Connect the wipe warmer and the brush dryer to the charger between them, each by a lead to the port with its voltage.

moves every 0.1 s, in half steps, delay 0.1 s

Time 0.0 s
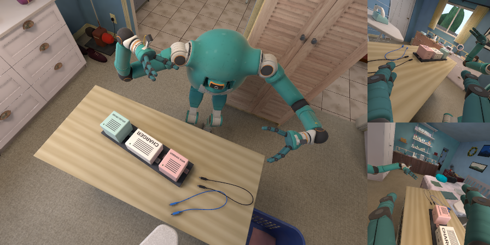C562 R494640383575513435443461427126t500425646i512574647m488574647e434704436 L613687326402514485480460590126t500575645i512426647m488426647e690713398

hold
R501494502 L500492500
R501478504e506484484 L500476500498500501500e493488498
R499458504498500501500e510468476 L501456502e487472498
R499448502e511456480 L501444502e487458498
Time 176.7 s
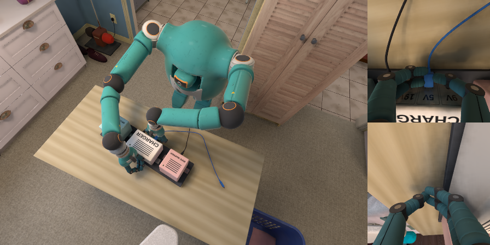C562 R465721305532593481552500586000t500493645i512500645m488500646e433673390 L482718342496600502583504444009t500515629i512491631m488486630e552632329

R510502514t500503499m500502500 L490498482
R510502514i500503501
Rt500503499i500504501m500504500
Rt500503499m500504501
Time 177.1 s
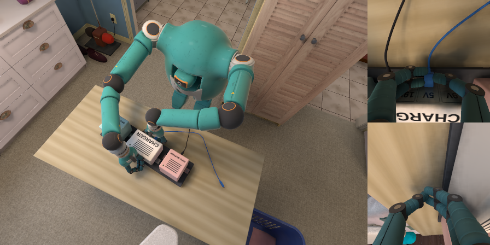C562 R465721305533593482552499586000t500492646i512499645m488499645e433673389 L482718342497600502582504444009t500515629i512491631m488486630e552632329

Rt500502499i500505501
R507502508m500505501 L494498487
R503502503 L498498492
R499502496t500503499 L499498498
R495500491t500503499i500503500m500503500 L502498501
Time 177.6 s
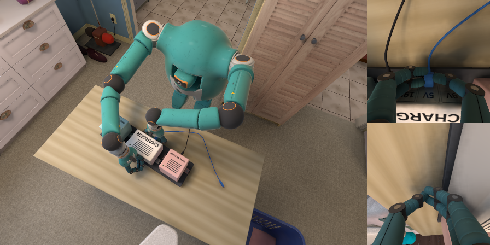C562 R465722305533593482551498586000t500492646i512501646m488501646e434672389 L482718342496600501583504444009t500515629i512491631m488486630e552632329

R496500493t500503499m500501500 L503500503
Rt500503499i500499499m500499499 L501500502
Rt500503499
Lt500492496i500508496m500506497
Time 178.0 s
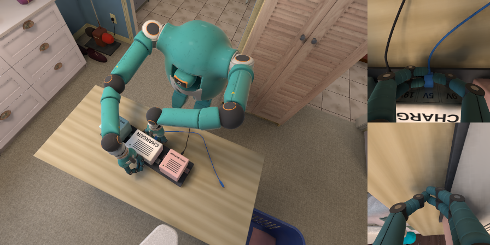C562 R464722304532593481551500586000t500494645i512503646m488503646e434672389 L483718342496600501583504444009t500515629i512491631m488486630e552632329

Lt500493497i500507497m500505498
Lt500492496m500506497
R499500498 Lt500493497m500505498
Rm500498500 Lt500493496
Lt500492496i500508496m500506497
Lt500491495m500507497
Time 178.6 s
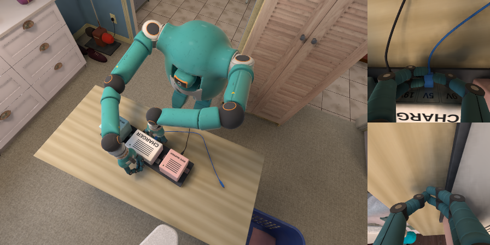C562 R464722304532593481551500586000t500494645i512503646m488503646e434672389 L483718342496600501583504444009t500515630i512491631m488486631e552632329

Lt500490494i500509495m500508496
hold
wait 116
R498488499
R496472499 Lt500494496i500504497m500504497
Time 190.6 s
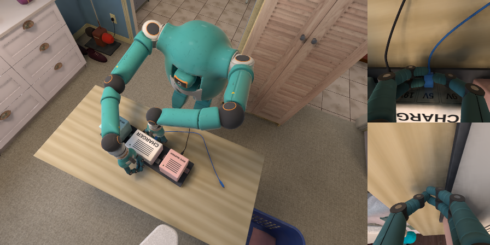C562 R464721304532593481551500586000t500494645i512503646m488503646e434672388 L483718342496600501583504444009t500515630i512491631m488486631e552632329

R487450504 Lt500502499i500494499m500497499
R481440508500502500500 Lt500507501i500488500m500493500
R485456507 L501498502t500508502i500487500m500493500e508516493
Lt500507500m500494500e514544485
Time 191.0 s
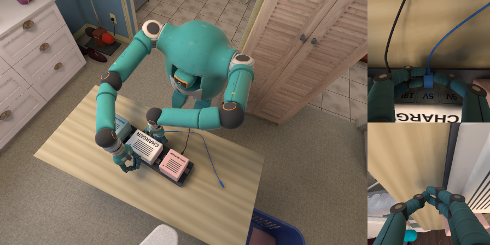C562 R461710305532593480552500585000t500494645i512503646m488503646e431667389 L483718342496600501583504444021t500520630i512483631m488481631e553633328

Lt500503499i500496500m500497500e518560482
L499500498t500500499m500499500e516564485
Le514564490
Le511564495
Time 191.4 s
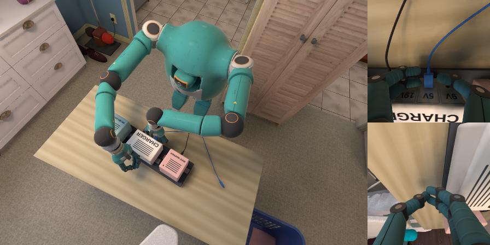C562 R461710305532593481552500585000t500494645i512503646m488503646e431667389 L483718342496600501583504444027t500523629i512478631m488478630e556647325

L498500501e508564498
Le506566500
R494488506500502500500 L500496500e506556500
R475450520498512501500 L505484503501500502500
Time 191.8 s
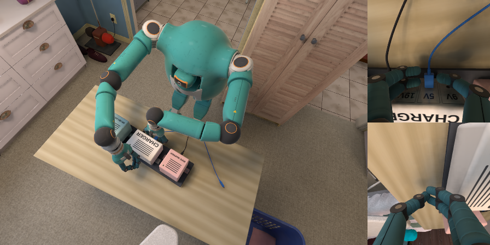C562 R461709305532593480553500585000t500494645i512503646m488503646e430667389 L483718342496600501583504444027t500522629i512478631m488478630e557660325

R457426536498520501500 L516474504
R448420549498524501500 L531458499498498501500
R449434551500524500500 L541456492496496501500
R454450547500520500500 L543466485491492505500
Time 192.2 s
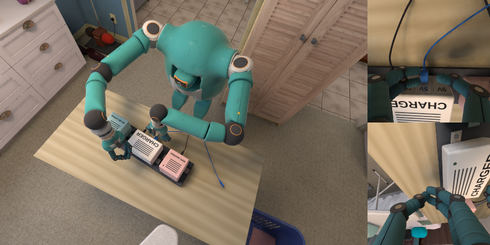C562 R450694314527593474566502575000t500494645i512503646m488503646e417662399 L489710342495600500583504445027t500522629i512478631m488478630e564657323

R460462541500518500500 L542478485488490508500e548504494
R458466542498518501500 L539482484486488508500e539576503
R454470549498518499500 L540484480485486511500e526636517
R450476555499518498500 L543490477483482513500e523638528
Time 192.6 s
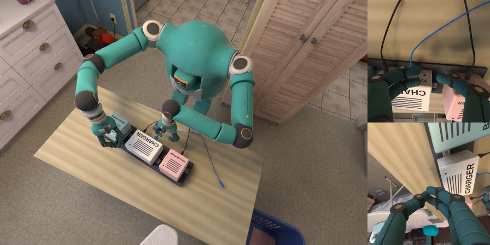C562 R441686324523592469576503565000t500494645i512503646m488503646e408660409 L497706338488599489588505452027t500522629i512478631m488478630e572670324

R443476561498520499500 L548490473479480515500e528606531
R437480569496524499500 L553490467478478517500e544574527
R431496577497526497500 L556494464479478519500e559556522
R432506579497526497500 L558496464479478521500e568546523
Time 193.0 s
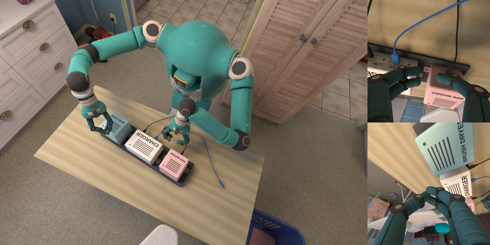C562 R427683339518591463586503551000t500494645i512503646m488503646e399659427 L508704330478593472593511465027t500522629i512478631m488478630e582688329

R434518579497526497500 L559496466479478521500e569544529
R436528578495526497500 L562498464481476520500e577538533
R441542574494524495500 L568502456487474521500e588528536
R446554571494524495500 L576506448496472520500e596520542
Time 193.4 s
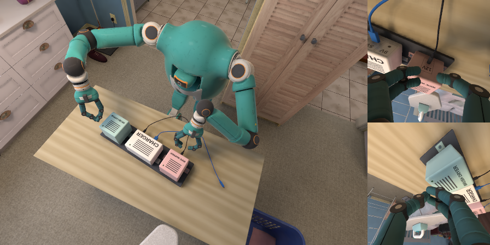C562 R414689356513589456594503533000t500494645i512503646m488503646e393658452 L522703322470585456595523480027t500522629i512478631m488478630e600697336

R455566564494524495500e500494604 L577508445506474513500
R467576556494522495500 L572508447518474505500
R482582539497514497500 L563512452527476498500
R499574519499508498500 L557512453527478494500e523480501
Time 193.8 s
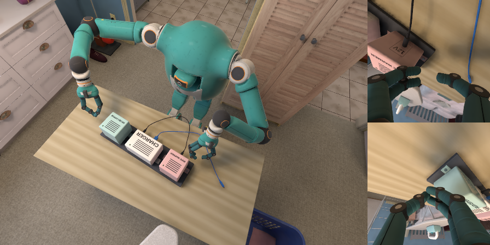C562 R406704368508587451598501518000t500494645i512503646m488503646e394657471 L538705310474588460596529501027t500522629i512478631m488478630e613697342

R514558504 L554514457529480491500
R521532494500500500500 L550514460529480491500
R519514492 L549518460528480489500e509472487
R509504495 L549518460528480487500e507466483
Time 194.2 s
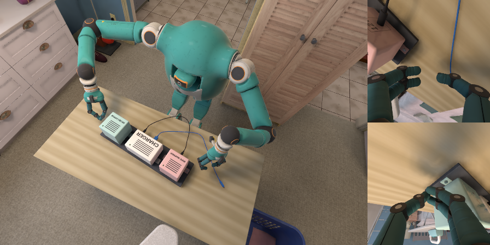C562 R410713367508587451599500517000t500494645i512503646m488503646e394661470 L549708301485596477596520522027t500522629i512478631m488478630e616692340

L547522463527480486500e504468484
L543526464527480486500e501466483
L541534464523480487500e507462488
L540542467517484488500e515464493
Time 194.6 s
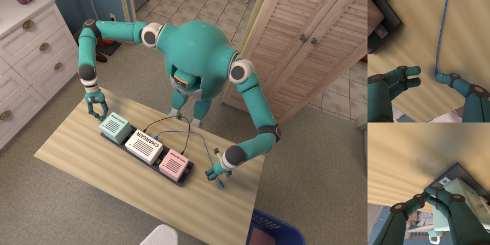C562 R410713367508587451599500517000t500494645i512503646m488503646e394662470 L559714294497600495592505539027t500522629i512478631m488478630e617685337

L534542475510492493500e514474498
L519538488e509494503
L507524496500498500500
hold
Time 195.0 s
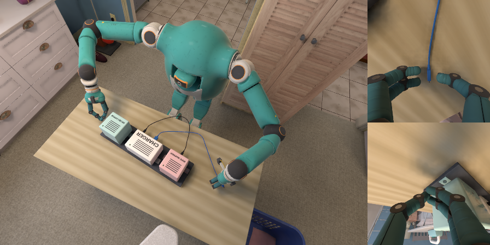C562 R410713367508587451599500517000t500494645i512503646m488503646e394661470 L564722290500600500590500543027t500522629i512478631m488478630e619682337

L500502500
hold
hold
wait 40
L496510493
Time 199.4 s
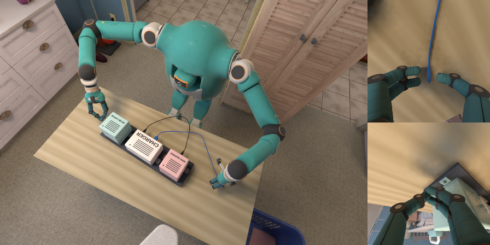C562 R410713367508587451599500517000t500494645i512503646m488503646e394661470 L564722290500600500590500543027t500522629i512478631m488478630e619682337

L492518488
L493520492
L496518495
L497512497
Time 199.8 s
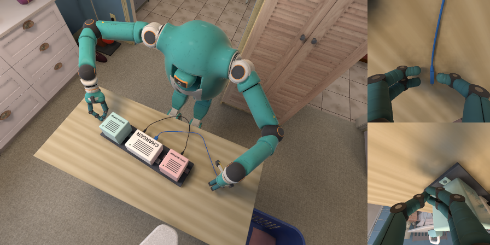C562 R410713367508587451599500517000t500494645i512503646m488503646e394661470 L563725288500600500590500543027t500522629i512478631m488478630e617684337

L495502497
L493496496
L492496494
L490496495
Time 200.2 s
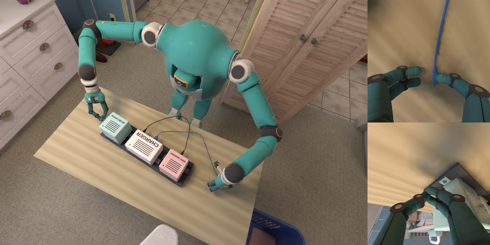C562 R410713367508587451599500517000t500494645i512503646m488503646e394661470 L562726288500600500590500543027t500522629i512478631m488478630e616684336

L490498495
L492500494
L493502496
L493506498
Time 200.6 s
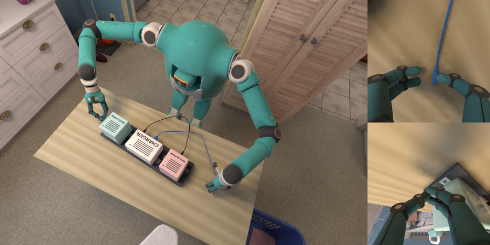C562 R410713367508587451599500517000t500494645i512503646m488503646e394661470 L560726286500600500590500543027t500522629i512478631m488478630e614684335

L496508499
hold
hold
hold
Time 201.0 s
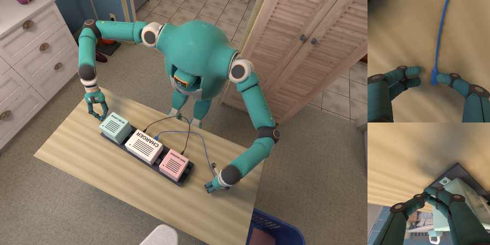C562 R410713367508587451599500517000t500494645i512503646m488503646e394661470 L559727286500600500590500543027t500522629i512478631m488478630e613684335

L502498499
L505492503501500498500
L508484506503502495500
L513482509502502493500
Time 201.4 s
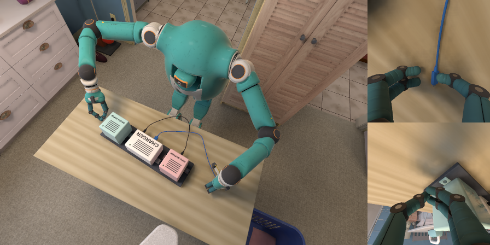C562 R410713367508587451599500517000t500494645i512503646m488503646e394661470 L560725287501600501590499543027t500522629i512478631m488478630e614683335

L514486512502500493500e511482497
L511494509
hold
hold
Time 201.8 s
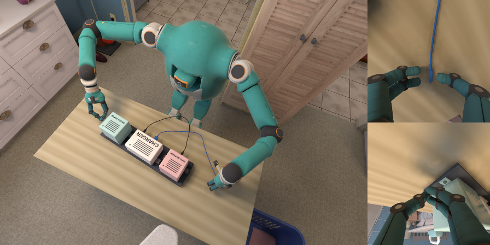C562 R410713367508587451599500517000t500494645i512503646m488503646e394661470 L562723289505600502590495542027t500522629i512478631m488478630e615681335

hold
hold
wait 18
R497488505 L500486500e501482496
R498472509 L498474501500502500500e506468492
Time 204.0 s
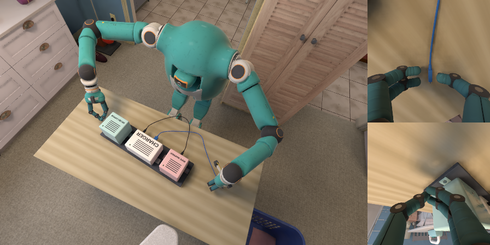C562 R410712367508587451599500517000t500494645i512503646m488503646e394661470 L562722289505600502590495542027t500522629i512478631m488478630e616680334

R506450513 L498466499498512501500e508468493
R518434511501496502500 L498470501496524501500
R541422496499494504500 L500468500493532504500
R565430480499490504500 L500478500492536502500
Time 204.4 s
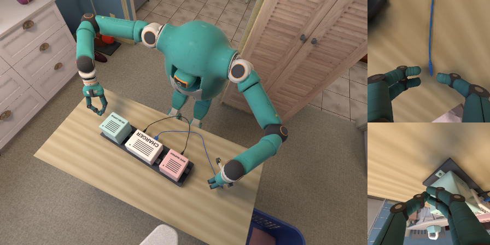C562 R414699369508587451598502519000t500494645i512503646m488503646e394654470 L562715289503600498596497528027t500522629i512478631m488478630e618674334

R581446465499490504500 L500482500492536502500
R589460456499490504500 L498482499492536500500
R591472449499490504500 L498482499492536500500
R593480447499490504500 L498480501492536500500
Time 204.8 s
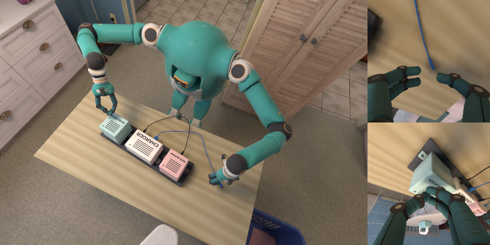C562 R433689360508587451596506526000t500494645i512503646m488503646e393660451 L561711288502600491600499501027t500522629i512478631m488478630e620671334

R594486444499490504500 L498480501492536500500
R592488445498488507500 L498482499491536498500
R591492443498488507500 L496482499491536498500
R591494443499490504500 L496480501491536497500
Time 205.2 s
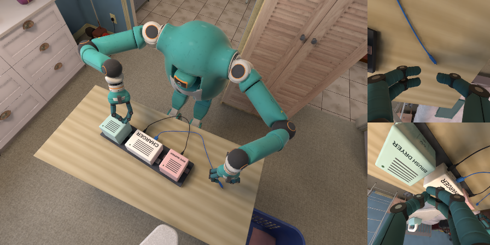C562 R453686347508587451593511534000t500494645i512503646m488503646e400663426 L561707288499599484596497474027t500522629i512478631m488478630e623668335

R591496443499490504500 L496482501491536497500
R591498443499490504500 L496482499491536497500
R591500443497490505500 L496482499489534497500
R591500441497490505500 L496482499488534495500
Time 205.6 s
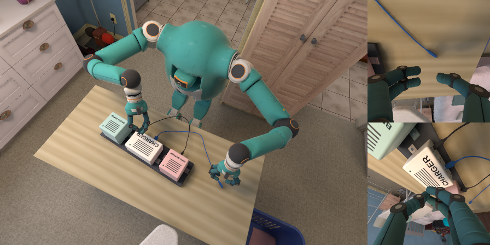C562 R473686335509587451590514541000t500494645i512503646m488503646e412663405 L560703288497597477586491450027t500522629i512478631m488478630e625666336

R591500441497490505500 L496482499490536495500
R589500442499490504500 L496482499490536495500
R582500446499492504500 L494482500489534493500
R573502453499494502500 L494482500489534493500
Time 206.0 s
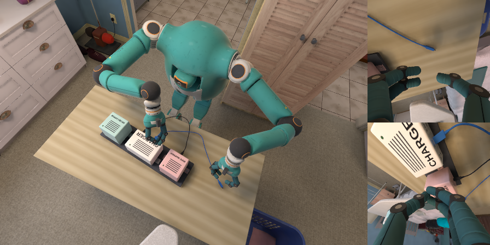C562 R492686322509587451586518547000t500494645i512503646m488503646e428661389 L559699288495595470569482430027t500522629i512478631m488478630e626663337

R553502467 L494482500489534493500
R533500479 L493482498489534491500
R516500491 L491482498489534491500
R503500497 L491484498487534491500
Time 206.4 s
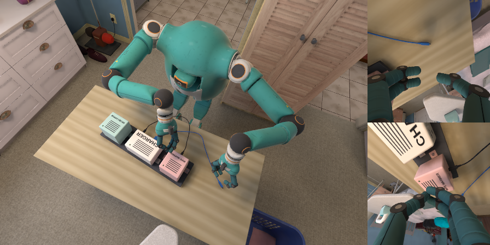C562 R500686317509587451586518548000t500494645i512503646m488503646e436660385 L557695287493593464547472416027t500522629i512478631m488478630e627661337

L493482498486532490500
L494482500488532489500
L491484498488534489500
L491484498488534487500
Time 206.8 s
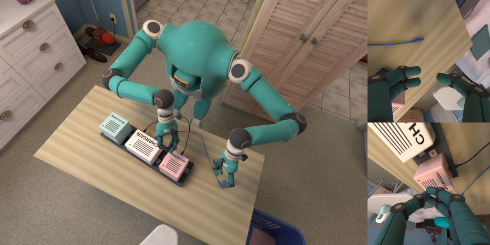C562 R500686317509587451586518548000t500494645i512503646m488503646e436660385 L555691287490590458523461411027t500522629i512478631m488478630e628658338

L491482498488532487500
L491482498488530487500
L489484499491522490500
L489484499494512495500
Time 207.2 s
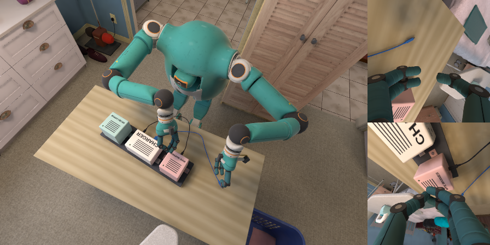C562 R500686317509587451586518548000t500494645i512503646m488503646e436660385 L553687287489587452500452412027t500522629i512478631m488478630e628657337

L493490498498506499500
hold
hold
hold
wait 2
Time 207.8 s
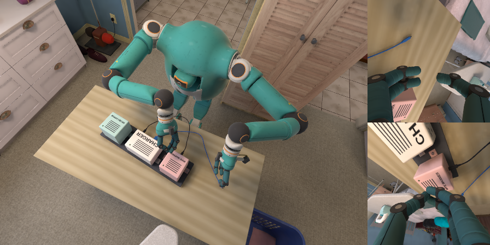C562 R500686317509587451586518548000t500494645i512503646m488503646e436660385 L552686286488587452497451413027t500522629i512478631m488478630e627656337

hold
Rt500500501i500500501m500501500
Rt500489504i500513504m500514504
Rt500464508i500531507m500534506
Rt500443503i500557503m500556503
Rt500449499i500560497m500558497
Rt500466495
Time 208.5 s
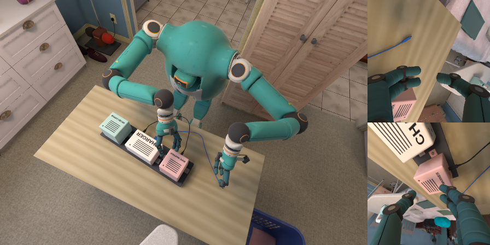C562 R500686317509587451586518548089t500446652i512551652m488551652e436660385 L552686286488587452497451413027t500522629i512478631m488478630e627656337

Rt500480494m500523494
Rm500509497
Rt500493497
Rt500496498 Lt500501501i500499501m500499501
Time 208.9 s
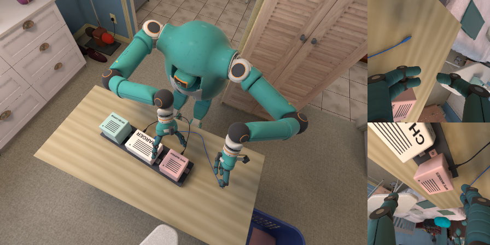C562 R500686317509587451586518548126t500427646i512573647m488573647e436660385 L552686286488587452497451413027t500522629i512478631m488478630e627656337

Rt500498499 Lt500510509i500490509m500490509
Lt500525516i500472516m500472516
Ri500501500 Lt500542516i500457515m500457515
Lt500539509i500462508m500462508
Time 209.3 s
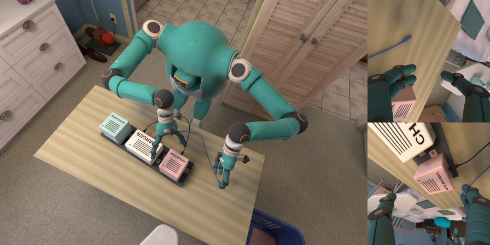C562 R500686317509587451586518548126t500425645i512574647m488573647e436660385 L552686286488587452497451413074t500545645i512454646m488454646e627656337

hold
Lt500515497i500487498m500486498
Lt500507498m500493499
Li500495499
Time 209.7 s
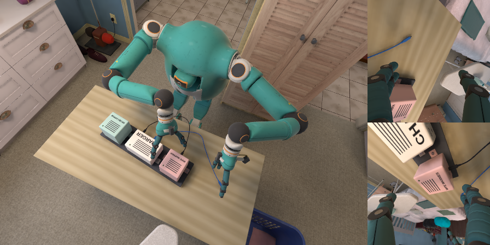C562 R500686317509587451586518548126t500425645i512574647m488573647e436660385 L552686286488587452497451413126t500573646i512428647m488428647e627656337

hold
Rt500507500i500493500m500493500 Lt500495500i500505500m500505500
R500502500t500513500i500488500m500488500 L500502500i500505500
Rt500512500m500489500 Lt500495500i500505500
Rt500510500i500490500m500489500 Lt500496500i500504500m500504500
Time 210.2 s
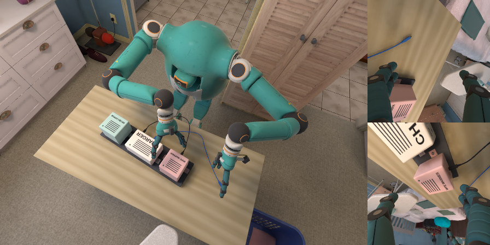C562 R500686317509587451586518548114t500434646i512565647m488565647e436660385 L552686286488587452497451413122t500570646i512431647m488431647e627656337

Rt500507500i500489500m500489500 Li500505500m500505500
Rt500506500i500489500m500489500 Lt500497500
Rt500505500i500490500m500489500 Lt500497500i500504500m500504500
Rt500506500i500490500m500489498 Li500504500m500504500
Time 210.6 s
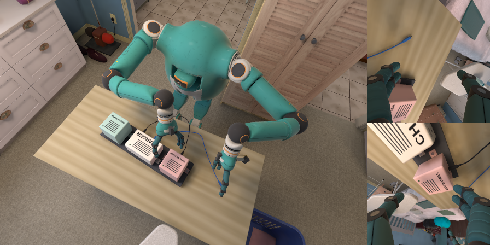C562 R500686317509587451586518548093t500443646i512553647m488552647e436660385 L552686286488587452497451413113t500566646i512436647m488436647e627656337

Rt500507500i500489496m500489494 Lt500497500i500504500m500504500
Rt500508500i500489493m500488489 Li500504500m500504500
Rt500509499i500488486m500488486 Lt500497500i500504500m500504500
Rt500509496i500489487m500489489 Lt500497500i500504500m500504500 B500502500
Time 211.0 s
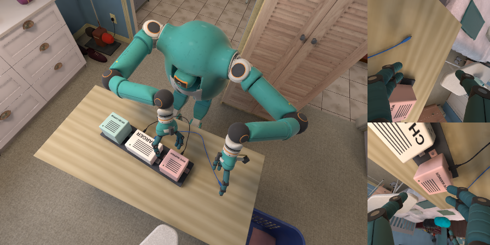C562 R500686317509587451586518548071t500451646i512540642m488537639e436660385 L552686286488587452497451413105t500563646i512441647m488441647e627656337

Rt500509492i500490490m500490493 Lt500497500i500504500m500504500 B499506499
Rt500509489i500490496m500490498 Lt500497500i500504500m500504500 B499510499
Rt500512487i500490498m500494499 Lt500497500i500504500m500504500 B498515498
Rt500510491i500495500m500495500 Lt500497500i500504500m500504500 B498518498
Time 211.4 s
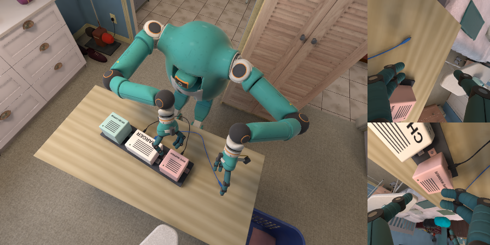C562 R502686316509587451586518548046t500463637i512527631m488525631e439660384 L555686285488587452497451413097t500559646i512445647m488445647e631656335

Rt500508495i500495500m500496500 Lt500496500i500505500m500504500 B498522498
Rt500506498i500497500 Li500505500m500505500 B497525497
Rt500505500 Lt500496500i500505500m500505500 B497528496
Rt500507500 Lt500496500i500505500m500505500 B497531496
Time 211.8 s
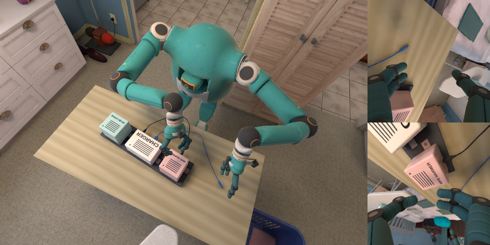C562 R511686313509587451586518547031t500473629i512521631m488520631e449660381 L563686282488587452496451413088t500555646i512450647m488450647e640656331

Rt500505499i500499499m500499499 Li500505500m500505500 B496533497
Rt500503500i500499500m500499500 Lt500496500i500505500m500505500 B496535496
Rt500502499i500497499m500497499 Lt500496500i500505500m500505500 B496536496
Rt500505498i500494498m500495498 Lt500496500i500505500m500505500 B496538496
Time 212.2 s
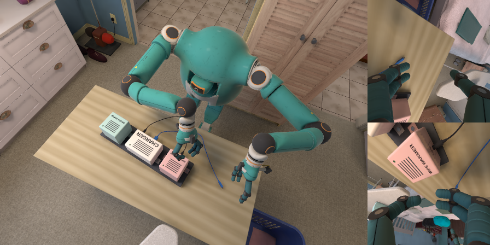C562 R523686308508587451587518546024t500478629i512520630m488519630e462660376 L575686276487587452495451413078t500551646i512456647m488455647e653656324

Rt500501500i500501500m500501500 Lt500496500i500505500m500505500 B496538496
Rt500499501i500502501 Lt500496500i500505500m500505500 B496538495
Lt500496500i500505500m500505500 B495538495
Rm500502501 Lt500496500i500505500m500505500 B495537496
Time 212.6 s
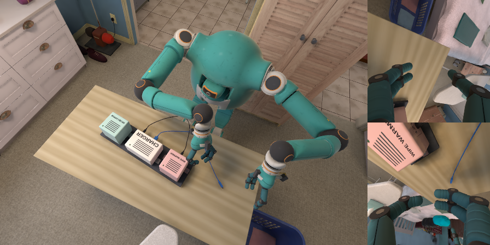C562 R537686302507587451587518545022t500480629i512519630m488519630e477660371 L588686269487587452494451413068t500546646i512461647m488461647e667656316

Li500505500m500505500 B496535496
Lt500496500i500505500m500505500 B497534496
Lt500496500i500505500m500505500 B497532496
Lt500496500i500505500m500505500 B497529497
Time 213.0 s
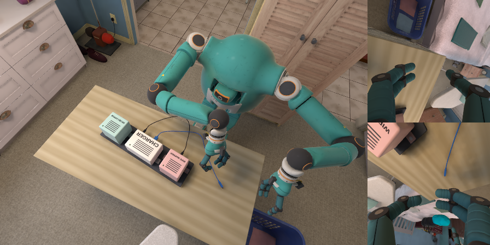C562 R550686296507587451588518544024t500479629i512520631m488520630e490660367 L601686263486587452493451413059t500542646i512467647m488466647e679656309

Lt500495500i500505500m500505500 B497526497
Lt500495500i500505500m500505500 B497523497
Lt500495500i500505500m500505500 B498519497
Lt500495500i500505500m500505500 B498515498
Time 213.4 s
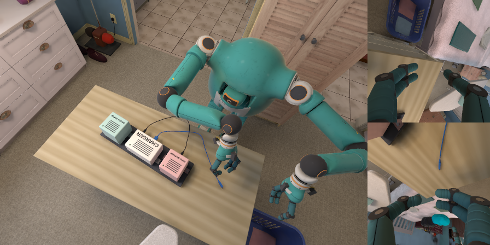C562 R559686292506587451588518543024t500479629i512520631m488520630e499660364 L609686259485587452492451413048t500537646i512472647m488472647e688656305

Lt500494500i500505500m500505500 B498512499
Lt500494500i500505500m500505500 B499508500
Lt500494500i500505500m500505500
Lt500494500i500505500m500505500
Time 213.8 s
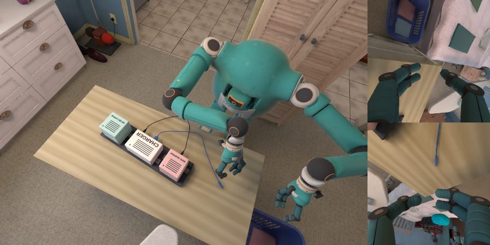C562 R563686291506587451588518543024t500479629i512520631m488520630e503660362 L613686257485587452492451413036t500531646i512478647m488477647e691656303

Lt500493499i500505500m500505500
Lt500493500i500505500m500505500
Lt500494500i500505500m500505500
Lt500495500i500505500m500505500
